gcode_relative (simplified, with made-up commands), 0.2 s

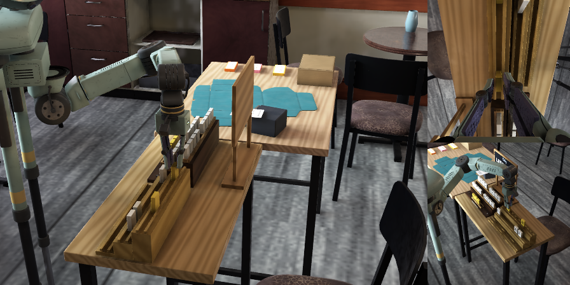R 575 -348 141, 0 0 -100, -91 41 0, 19. Base. Camera 438 -1716 852, 16 89 -43, 98 -18 0

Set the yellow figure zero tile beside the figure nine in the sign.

G91 G1 X0.1 Y-0.2 Z-7.9
